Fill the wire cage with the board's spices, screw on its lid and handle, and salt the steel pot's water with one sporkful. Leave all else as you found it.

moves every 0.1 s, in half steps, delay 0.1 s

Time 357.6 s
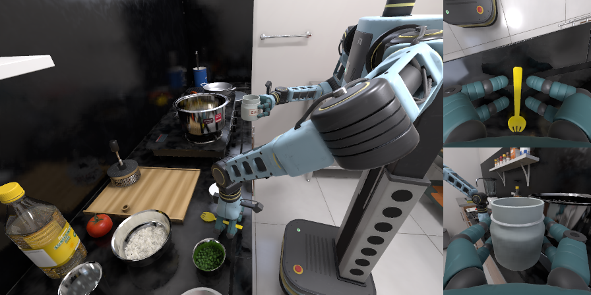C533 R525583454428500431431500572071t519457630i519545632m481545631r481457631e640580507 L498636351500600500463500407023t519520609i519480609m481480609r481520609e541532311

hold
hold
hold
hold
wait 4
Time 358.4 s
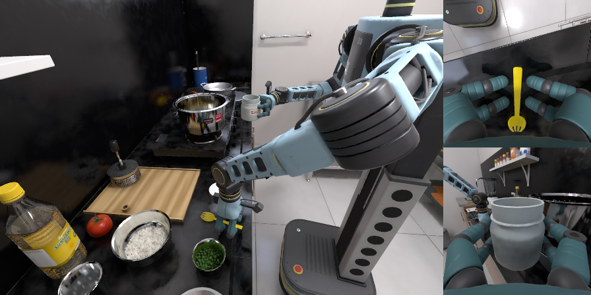C533 R525583454428500431431500572071t519457630i519545632m481545631r481457631e640580507 L498636351500600500463500407023t519520609i519480609m481480609r481520609e541532311

hold
hold
hold
hold
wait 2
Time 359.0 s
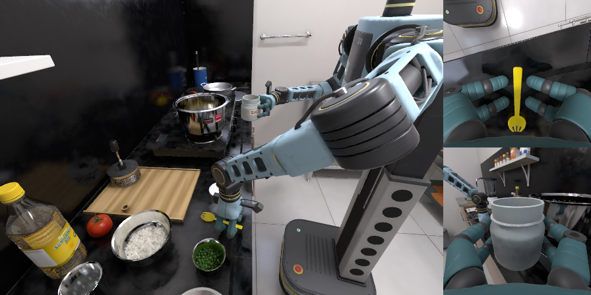C533 R525583454428500431431500572071t519457630i519545632m481545631r481457631e640580507 L498636351500600500463500407023t519520609i519480609m481480609r481520609e541532311

hold
hold
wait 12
L500474503
L498450511
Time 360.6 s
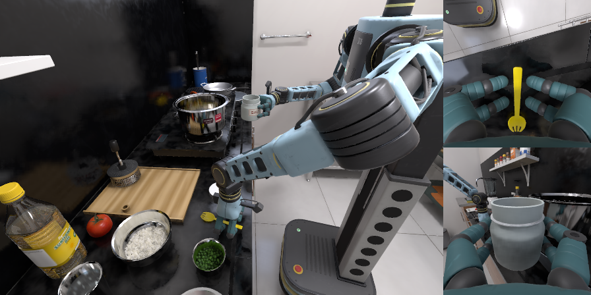C533 R525583454428500431431500572071t519457630i519545632m481545631r481457631e640580507 L498636351500600500463500407023t519520609i519480609m481480609r481520609e541532311

L492430536500502500500
L485428564500504500500
L478442594500506500500
L474464612500508500500
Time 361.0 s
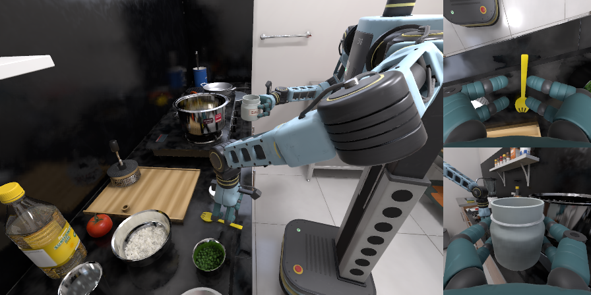C533 R525583453428500431431500572071t519457630i519545632m481545631r481457631e640580507 L497626357500600500462500408023t519520609i519480609m481480609r481520609e541529310

L471480619500508500500
L473486615500508500500
L479490593500506500500
L486494568e471500559
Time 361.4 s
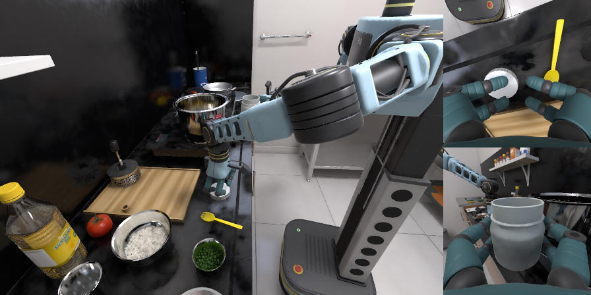C533 R525583454427500431431500573071t519457630i519545632m481545631r481457631e640580507 L491621377500600499458499409023t519520609i519480609m481480609r481520609e532529323

L493496538501504502500
hold
hold
hold
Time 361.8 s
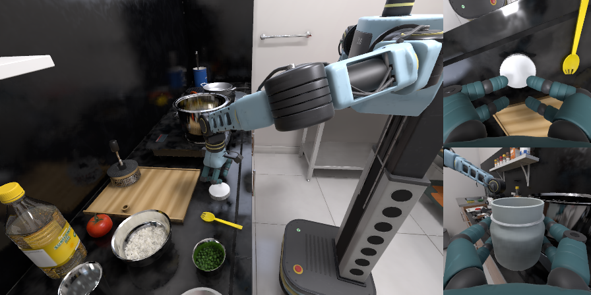C533 R525583454428500431431500572071t519457630i519545632m481545631r481457631e641580507 L488620386500600499455499411023t519520609i519480609m481480609r481520609e528529331

hold
hold
hold
hold
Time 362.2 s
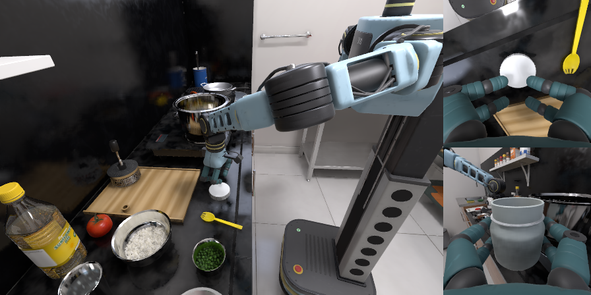C533 R525583454428500431431500572071t519457630i519545632m481545631r481457631e641580507 L488620386500600500455500411023t519520609i519480609m481480609r481520609e528529331

hold
hold
Lt500502502i500498503m500498502r500501502
Lt500510512i500490513m500490512r500510512
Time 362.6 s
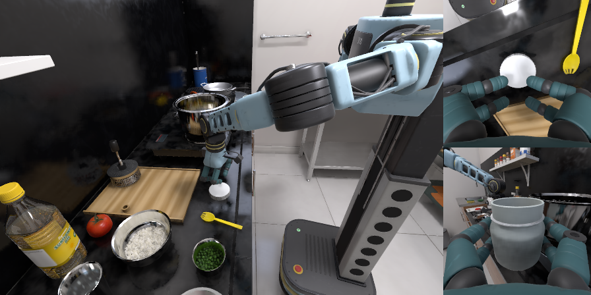C533 R525583454428500431431500572071t519457630i519545632m481545631r481457631e641580507 L488620386500600500455500411023t519520609i519480609m481480609r481520609e528529331

Lt500525520i500473521m500473520r500526520
Lt500539519i500463520m500463520r500537520
Lt500533511i500467512m500467512r500533512
Li500475503m500475503r500525503
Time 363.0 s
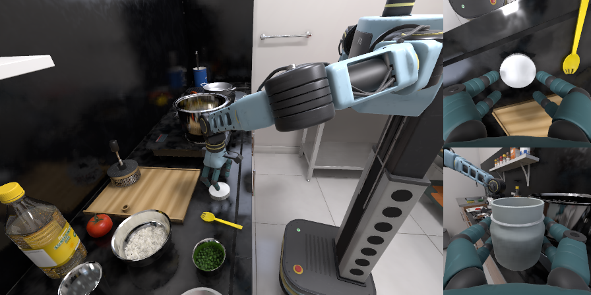C533 R525583454428500431431500572071t519457630i519545632m481545631r481457631e641580507 L488620386500600500455500411069t519544629i519459628m481459628r481541628e528529331

Lt500509499
hold
hold
hold
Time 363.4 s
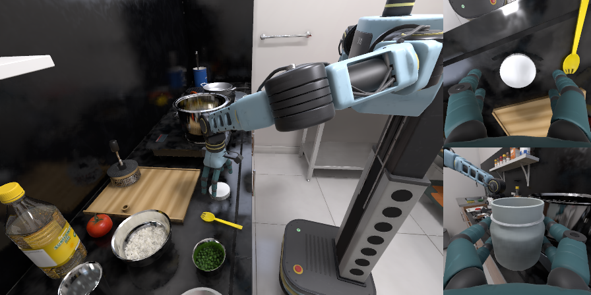C533 R525583454428500431431500572071t519457630i519545632m481545631r481457631e641580507 L488620386500600500455500411112t519565631i519434631m481434631r481565631e528529331

hold
hold
hold
hold
hold
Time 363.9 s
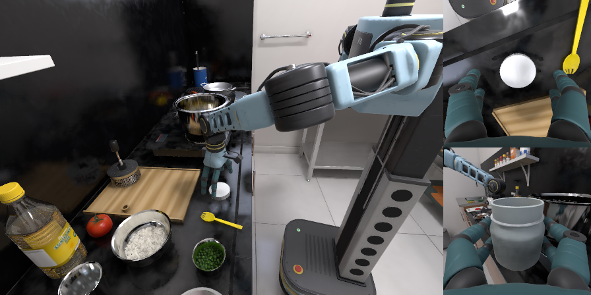C533 R525583454428500431431500572071t519457630i519545632m481545631r481457631e641580507 L488620386500600500455500411112t519566631i519434631m481434631r481566631e528529331

hold
hold
L503514498t500494500i500506500m500506500r500493500
L503530498t500488500i500512500m500513500r500487500
L505538496t500488500i500512500r500487500
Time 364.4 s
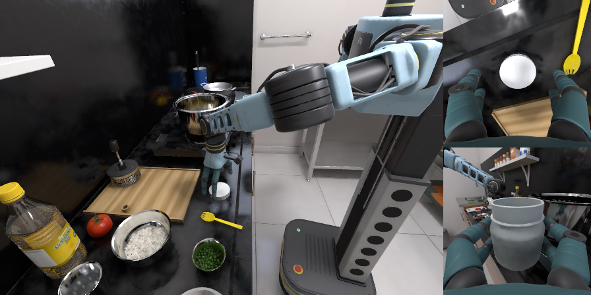C533 R525583454428500431431500572071t519457630i519545632m481545631r481457631e641580507 L489621386500600500455500411110t519562631i519436631m481436631r481563631e528530331

L502536496t500490500i500511500m500511500r500489500
L503532498t500495500i500504500m500504500r500495500
L503528498i500504500m500504500r500497500
L504518499t500495501i500507501m500508501r500492501
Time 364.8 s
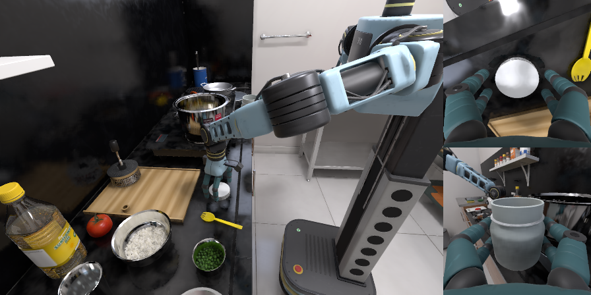C533 R525583454428500431431500572071t519457630i519545632m481545631r481457631e641580507 L489628386500600500455500411087t519551631i519447631m481448631r481551631e528533333

Lt500499500i500502500m500502500r500499500
hold
Lt500496499i500503499m500504499r500496499
Lt500489500i500510500m500511500r500489500
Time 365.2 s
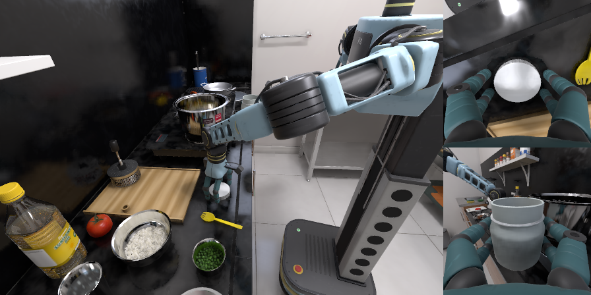C533 R525583454428500431431500572071t519457630i519545632m481545631r481457631e641580507 L489630386500600500455500411082t519549631i519450632m481451631r481549631e528534333

Lt500488500i500511500m500511500r500488500
Lt500495500i500511500m500510500r500495500
Lt500501500i500499500m500499500r500495500
Lt500494499i500507499m500508499r500492499
Lt500481497i500524496m500524496r500474495
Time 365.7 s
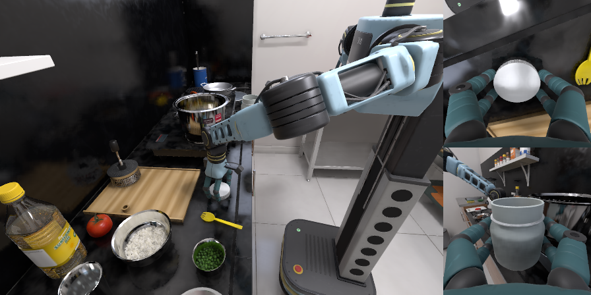C533 R525583454428500431431500572071t519457630i519545632m481545631r481457631e641580507 L489630386500600500455500411066t519541631i519459631m481460631r481540631e528534333

Lt500471493i500541489m500541488r500460488
L502496499t500470493i500545486m500544486r500458486
L502482499t500473494i500543487m500542487r500461487
L502470499t500475495i500540489m500539489r500465489
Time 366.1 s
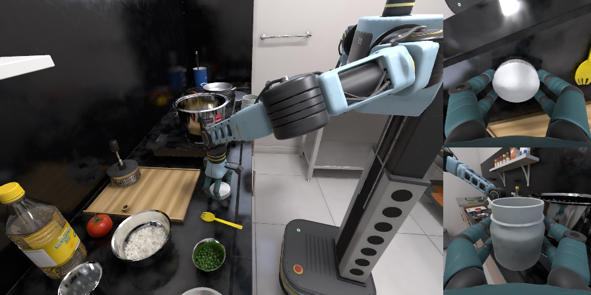C533 R525583454428500431431500572071t519457630i519545632m481545631r481457631e641580507 L489630386500600500455500411062t519537630i519459631m481461631r481535631e528534333

L503474500t499477496i500537491m500536491r500467491
Lt499478496i500535492m500534491r500469492
Lt499479497i500534493m500533492r500471493
Lt500480497i500533493m500532493
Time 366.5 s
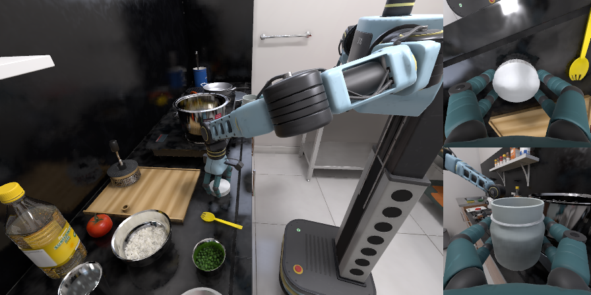C533 R525583454428500431431500572071t519457630i519545632m481545631r481457631e641580507 L489626386499600500455500411062t519537630i519459631m481462631r481536631e528532332

hold
L502498499
hold
hold
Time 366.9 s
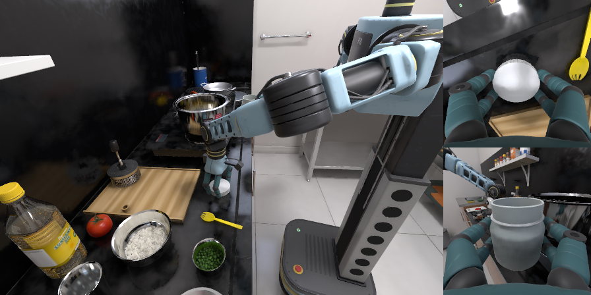C533 R525583454428500431431500572071t519457630i519545632m481545631r481457631e641580507 L489626386500600500455500411062t519538630i519459631m481462631r481536631e528532332

hold
hold
hold
hold
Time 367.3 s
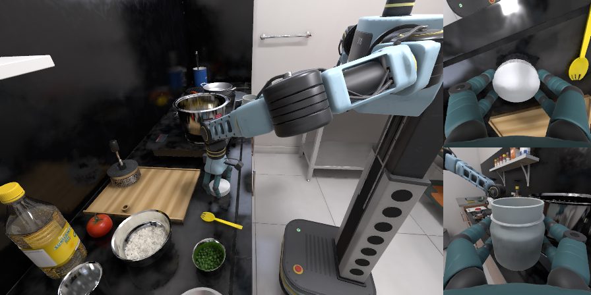C533 R525583454428500431431500572071t519457630i519545632m481545631r481457631e641580507 L489626386500600500455500411062t519538630i519459631m481462631r481536631e528532332

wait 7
L503474500
L503446500
L503412500i501534492m501532492r501470492
L502390499
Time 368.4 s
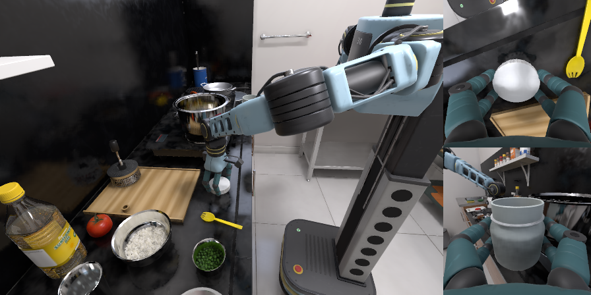C533 R525583454428500431431500572071t519457630i519545632m481545631r481457631e641580507 L489622386499600500455500411062t519538630i519459631m481462631r481536631e528531330

L502374499
L503370500e508448484
L505368506
L508368514
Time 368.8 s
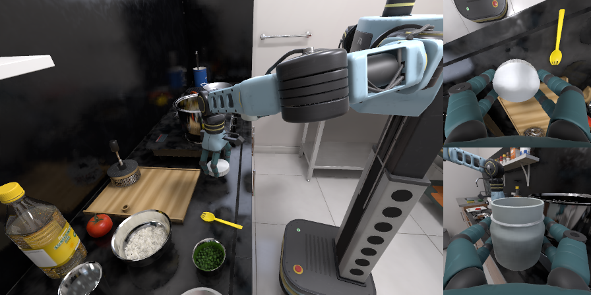C533 R525583454428500431431500572071t519457630i519545632m481545631r481457631e641580507 L489601386499600500455500411062t519538630i519459631m481462631r481536631e530522325

L516372525500500497500i501533492m501532492r501471492
L523378538502500496500i501533492m501532492r501471492
L533392558t499479497i501533493m501532493r501471493
L543406578503500498500i501533493m501532493r501471493
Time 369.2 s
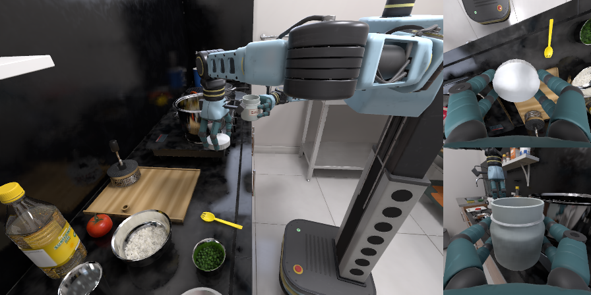C533 R525583454428500431431500572071t519457630i519545632m481545631r481457631e640580507 L491577390500600501455501411062t519538630i519459631m481462631r481536631e531514325

L552428593505502496500i501533493m501532493r501471493e483462555
L557446603506502495500i501534492m501532492r501470492
L561466609506502495500i501534492m501532492r501470492
L564482612506500495500t499479496i501534492m501533492r501470492
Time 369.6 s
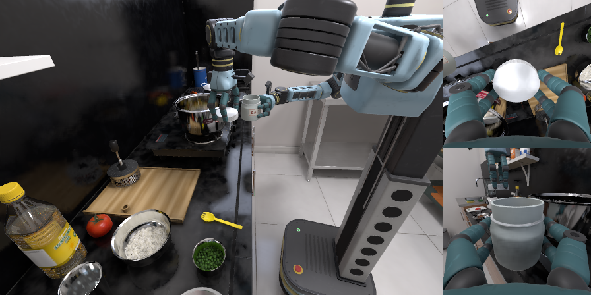C533 R525583454428500431431500572071t519457630i519545632m481545631r481457631e640580507 L499563406501600503454503411062t519538631i519460631m481462631r481536631e528507334

L565492614508500497500i501534492m501532492r501470492
L565498614509502496500i501534492m501532492r501470492
L565500614509502496500i501534492m501532492r501470492
L564500612509502496500i501534492m501533492r501470492
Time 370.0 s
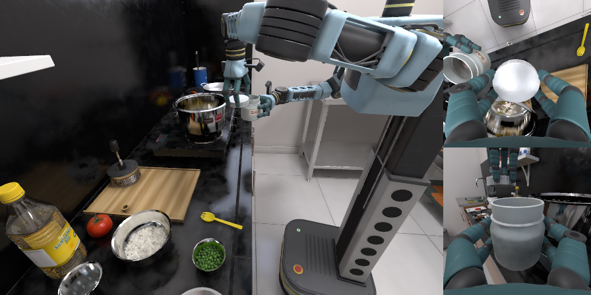C533 R525583454428500431431500572071t519457630i519545632m481545631r481457631e640580507 L510561427504600507454508411062t519538630i519460631m481462631r481536631e525505348

L558500604508500497500i501534492m501533492r501470492
L550502590508500497500i501534492m501533492r501470492
L537512563i501534492m501533492r501470492
L522520536t500475495i501539489m501538489r501465489
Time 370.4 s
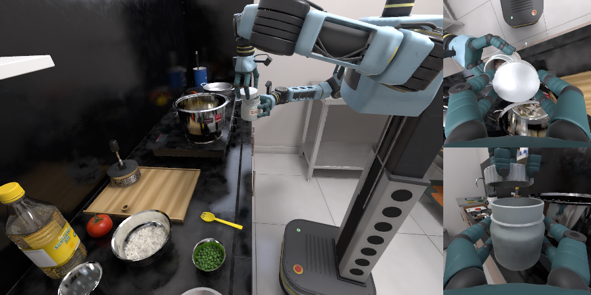C533 R525583454427500431431500573071t519457630i519545632m481545631r481457631e641580507 L520561447506599510454512412062t519538630i519460631m481462631r481536631e525505365

L511520514t500472494i501543487m501542487r501461487
L505514504t500472493i501544486m501542486r501460486
L504508502i501544486m501542486r501460486
L505504504i501544486m501542485r501460486
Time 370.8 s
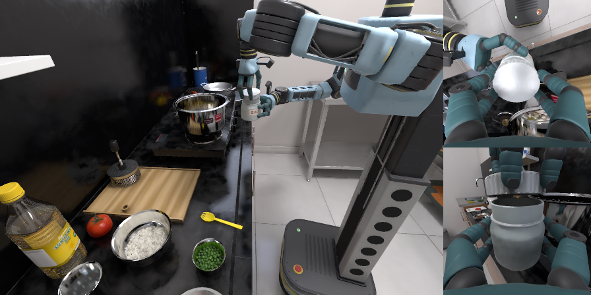C533 R525583454428500431431500572071t519457630i519545632m481545631r481457631e641580507 L523564452507599512454513412062t519538630i519460631m481462631r481536631e525507369

L506502505i501544486m501542486r501460486
L506500505498500501500i501544486m501542486r501460486
L505502504494500505500i501544486m501542486r501460486
L504504502489500508500i501544486m501542486r501460486
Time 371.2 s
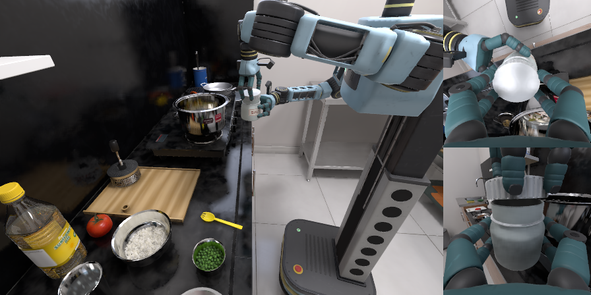C533 R525583454428500431431500572071t519457630i519545632m481545631r481457631e641580507 L524565453507599512454513412061t519537630i519460631m481462631r481535631e525507370

L504506502484500509500i501544486m501542486r501460486
L504506502483500510500i501544486m501542486r501460486
L502510499488500507500i501544486m501542486r501460486
L502514496i502544486m501542486r501460486
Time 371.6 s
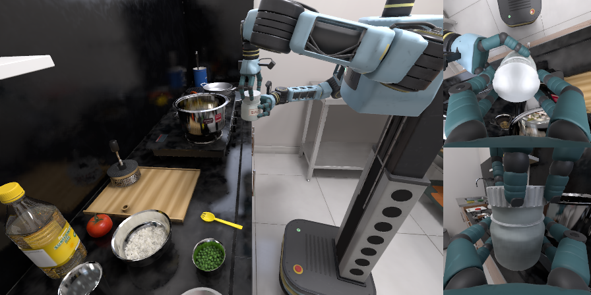C533 R525583454427500431431500573071t519457630i519545632m481545631r481457631e641580507 L524566454502600503453503412061t519537630i519460631m481462631r481535631e527506376

L500514493i502544486m502542486r502460486
L500512493i502544486m502542486r502460486
L501506494i502544486m502542486r502460486
Li502544486m502543486r502460486
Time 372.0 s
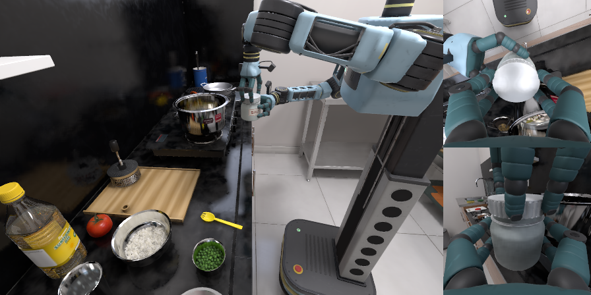C533 R525583454428500431431500572071t519458630i519545632m481545631r481457631e640580507 L524569453500600500453500412061t519537630i519460631m481462631r481535631e527506377

Li502544486m502543486r502460486
Li502544486m502543486r502460486
Li502544486m502542486r502460486
Li502544486m502542486r502460486
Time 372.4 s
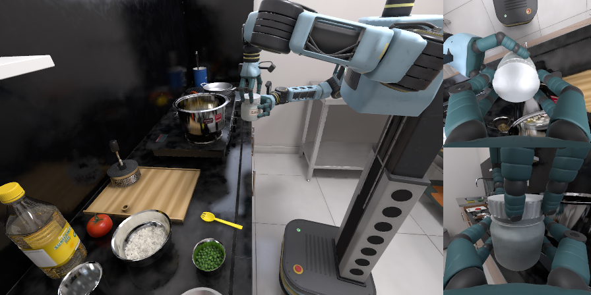C533 R525583454428500431431500572071t519458630i519545632m481545631r481457631e640580507 L524569454500600500453500412061t519537630i519460631m481462631r481535631e527506377

Li502544486m502543486r502460486
Li502545486m502543486r502460486
Li502545486m502543486r502460486
L502502496500508500500i502544486m502542486r502460486
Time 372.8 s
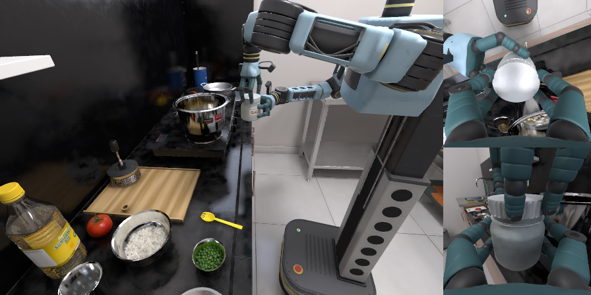C533 R525583454428500431431500572071t519458630i519545632m481545631r481457631e640580507 L524569453500600500453500412061t519537630i519460631m481462631r481535631e527506377

L502504496500518500500i502544486m502542486r502460486
L501504494500534500500i502544486m502543486r502460486
L501504494500550500500i502545486m502543486r502460486
L502504496498574501500i502545486m502543486r502460486
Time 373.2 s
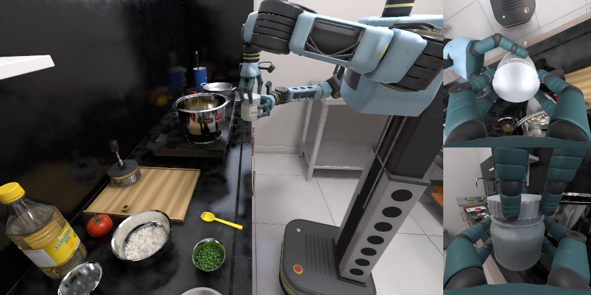C533 R525583454427501431431500573071t519457630i519545632m481545631r481457631e640580507 L524569453500600501445501417061t519537630i519460631m481462631r481535631e527507377

L502504496498598501500i502544486m502543485r502460486
L502504496498616501500i502544486m502543485r502460486
L501502494500622500500i502545486m502543486r502460486
L501502494500622500500i502545486m502543486r502460486
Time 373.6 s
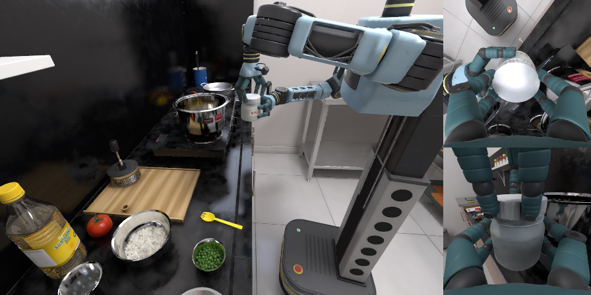C533 R525583454427500431431500573071t519457630i519545632m481545631r481457631e640580507 L524569454500600500409500459061t519537630i519460631m481462631r481535631e527509377

L501502494498622501500i502545486m502543486r502460486
L499502496500624503500i502545486m502543485r502460486
L499502496500624503500i502545486m502543485r502460486
L498502494500622503500i502545486m502543486r502460486
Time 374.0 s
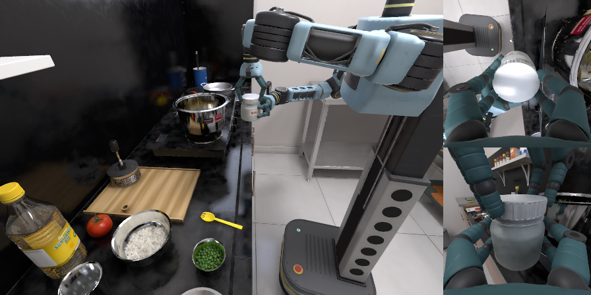C533 R525583454427501431431500573071t519457630i519545632m481545631r481457631e640580507 L524569454501600500406500534061t519537630i519460631m481462631r481535631e526511377

L498502494500622503500i502545486m502543486r502460486
L498502494501622502500i502544486m502543486r502460486
L498502494500622503500t499472494i502544486m502543486r502460486
L498502494500622503500i502544486m502543486r502460486
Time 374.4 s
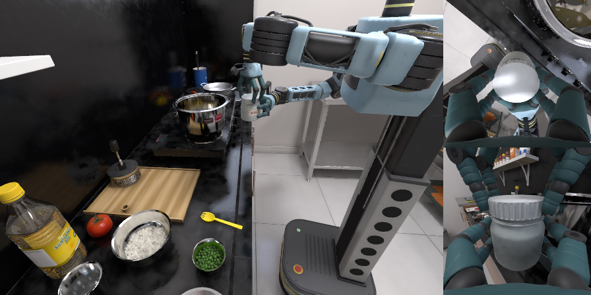C533 R525583454427501431431500573071t519458630i519545632m481545631r481457631e640580507 L524569454501600501456500590061t519537630i519460631m481462631r481535631e526513377

L498502494500624503500i502544486m502543486r502460486
L496502495501624502500i502544486m502542486r502460486
L496502495501622502500i502544486m502542486r502460486e500502503
L496502495500622503500i502544486m502542486r502460486
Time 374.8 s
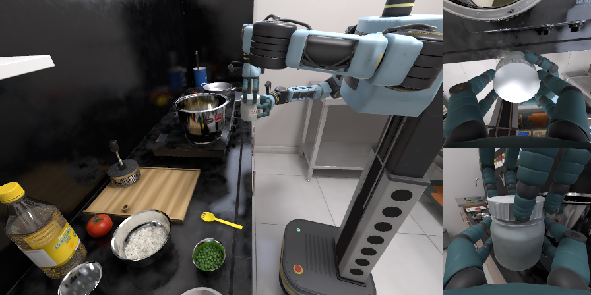C533 R525583454427501431431500573071t519458630i519545632m481545631r481457631e640580507 L524569454501600500532499595061t519537630i519460631m481462631r481535631e525515377

L496500495500622503500i502544486m502542486r502460486
L496500495501622502500i502544486m502542486r502460486
L496500495501622502500i502544486m502542486r502460486
L498500497501622502500i502544486m502542486r502460486
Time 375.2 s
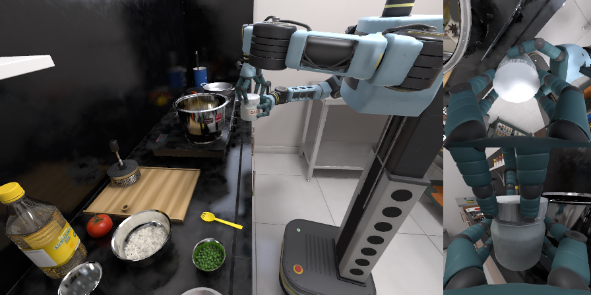C533 R525583454427501431431500573071t519458630i519545631m481545631r481457631e640580507 L524569453501600500589499546061t519538630i519460631m481462631r481536631e525515377

L498500497501624502500i503544486m502542486r502460486
L498500497501624502500i503544486m503542486r502460486
L498500497501622502500i503544486m503542486r503460486
L500500497501624502500i503544486m503542486r503460486
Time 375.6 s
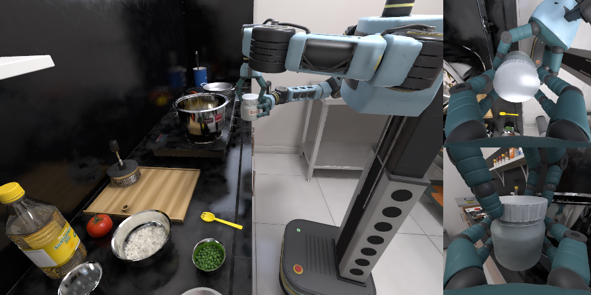C533 R525583454427501432432500573071t519458630i519545631m481546631r481457631e640580507 L524569453501600500596499471061t519538630i519460631m481462631r481536631e525516377

L500500497501626502500i503544486m503541486r503460486
L502500496500606500500i503544486m503540486r503460486
R500498497500498500500 L502498496500472500500i503544485m503539485r503460485
R502500496 Lt495473493i503545485m503538486r503460485
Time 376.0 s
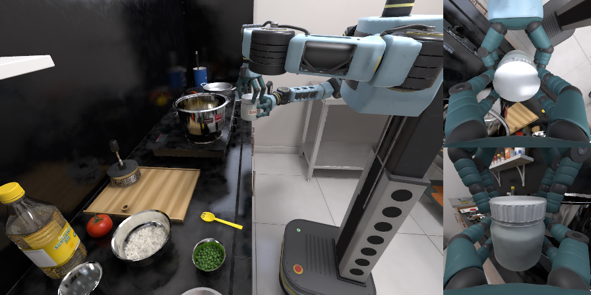C533 R525583455423500436436500577072t519457630i519545630m481545630r481457631e642580507 L523569453500600500557500418060t523536630i519460631m481465631r481535631e525517377

Li503544485m503539486r503461485
L500498497500498500500i503543486m503540486r503462486
Li503543486m503539486r503462486
Rt499529495i500454489m500453489r500542488 Li503543486m503539486r503462486
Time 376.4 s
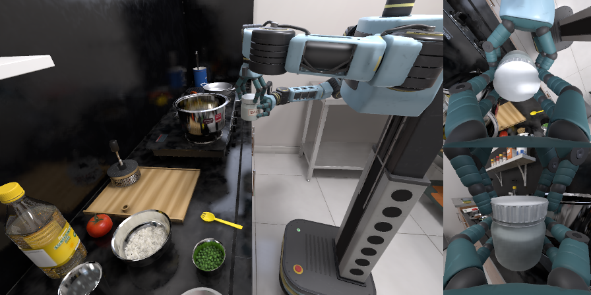C533 R525583454425500433433500575071t519459630i519546631m481546630r481458631e641580507 L524569453500600500575500434061t520537631i519460631m481464631r481534631e525517377

Rt499527496i500456490m500455490r500540490 Li504543486m504539486r504462486
Ri500457491m500456491r500539490 Li504543486m504539486r504462486
Rt499526496m500457491 Li504543486m504539486r504462486
Ri500458491r500538491 Li504543486m504539486r504462486
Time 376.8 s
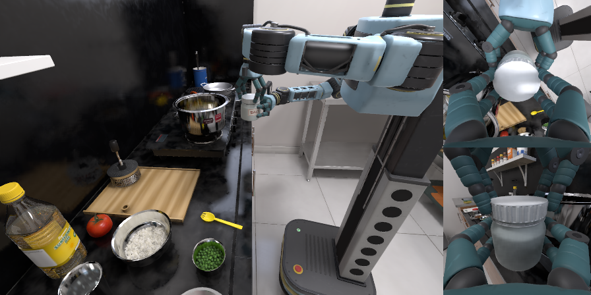C533 R525583454425500433433500575071t519459630i519546631m481546631r481458631e641580507 L524569453500600500575500434061t520537631i519460631m481464631r481534631e525517377

Rm500458491 Li504543486m504539486r504462486
Ri500459492m500458492 Li504543486m504539486r504462486
Rt500525497r500537492 Li504543486m504539486r504462486
Li504543486m504539486r504462486
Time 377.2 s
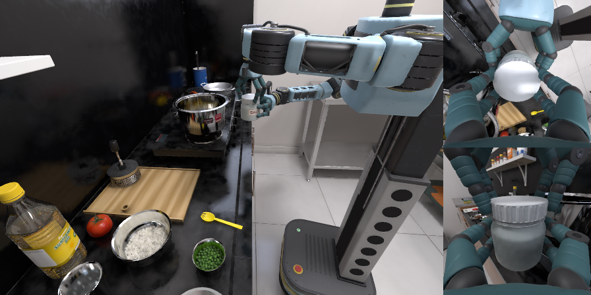C533 R525583454425500433433500575071t519459630i519546631m481546631r481458631e641580507 L524569453500600500575500434061t520537631i519460631m481464631r481534631e525517377

Li504543486m504539486r504462486
Li504543486m504539486r504462486
Li504543486m504539486r504462486
Rt499526496i500458491m500458491r500538491 Li505543486m505539486r505462486
